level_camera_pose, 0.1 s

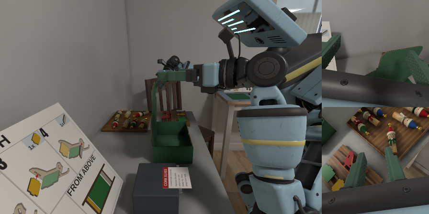R -20 221 1021, -47 63 -61, -76 5 64, 31. L 34 66 455, -87 7 49, 50 6 87, 110. Base. Camera 396, -1 33 94, 100 2 0
R495555505453563439424505564031 L509516364413507549550506587110 B500500500

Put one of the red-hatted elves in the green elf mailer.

R488564504452567444427503568031
